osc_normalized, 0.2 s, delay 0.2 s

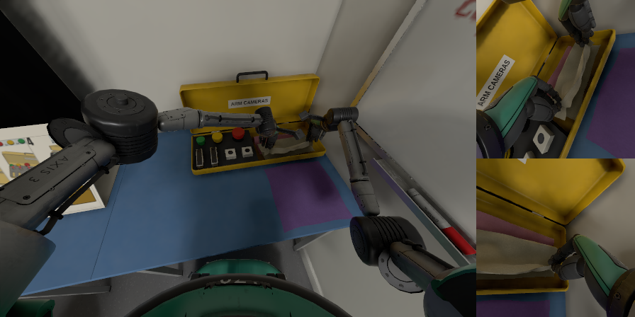R 615 -311 823, -3 1 -100, 98 -18 -3, 0, tips 12 45 122, 23 48 125, 3 55 125, -13 47 121, -28 49 109. L 571 -131 825, -3 2 -100, -91 42 3, 0, tips 18 -46 122, 22 -59 125, 3 -47 126, -13 -47 122, -27 -49 110. Base. Head 0 46. Camera 123 0 1313, 62 0 -79, 0 -100 0

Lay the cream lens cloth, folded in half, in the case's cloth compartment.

[0.010, -0.002, -0.050, -0.004, -0.011, -0.029, 1.00, 0.000, 0.000, 0.000, 0.000, 0.000, 0.000, 0.000, 0.000, 0.000, 0.000, 0.000, 0.000, 0.000, 0.000, 0.000, 0.015, -0.007, -0.047, -0.007, -0.007, 0.000, 1.00, 0.000, 0.000, 0.000, 0.000, 0.000, 0.000, 0.000, 0.000, 0.000, 0.000, 0.000, 0.000, 0.000, 0.000, 0.000, 0.000, 0.000, 0.000, 0.000, 0.000]
